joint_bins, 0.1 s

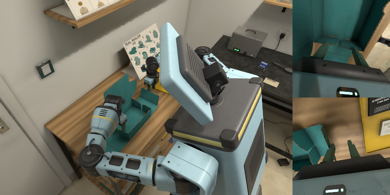R joints 109 46 -92 94 86 -85 47, 534 -265 888, -1 -1 -100, 2 -100 1, 40. L joints 104 27 -85 94 81 -90 -23, 510 103 887, 0 -1 -100, -100 -1 0, 74. Torso joints 422. Base. Camera 1 549 1802, 40 -57 -72, -81 -58 1

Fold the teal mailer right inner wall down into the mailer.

130 125 129 129 129 125 131 112 128 128 128 128 128 128 128 174 128 128 128 128
